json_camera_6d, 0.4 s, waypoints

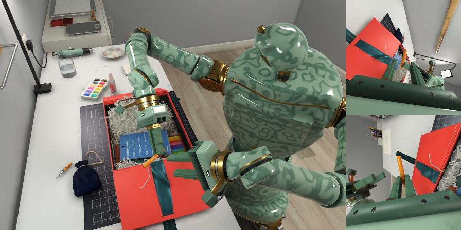R -41 100 733, 21 97 -9, -51 19 84, 11. L 7 127 654, -78 10 62, -36 -88 -31, 36. Camera 774, 0 -74 -67
{"right": {"position": [-0.041, 0.100, 0.733], "rotation": [-0.831, 0.134, -0.540, -0.514, 0.187, 0.837], "gripper": 0.011}, "left": {"position": [0.007, 0.127, 0.654], "rotation": [-0.516, 0.463, -0.721, -0.359, -0.881, -0.309], "gripper": 0.036}}

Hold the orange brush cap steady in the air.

{"right": {"position": [-0.038, 0.101, 0.731], "rotation": [-0.832, 0.132, -0.539, -0.512, 0.192, 0.837], "gripper": 0.000}, "left": {"position": [-0.030, 0.129, 0.682], "rotation": [-0.509, 0.466, -0.723, -0.359, -0.879, -0.313], "gripper": 0.036}}
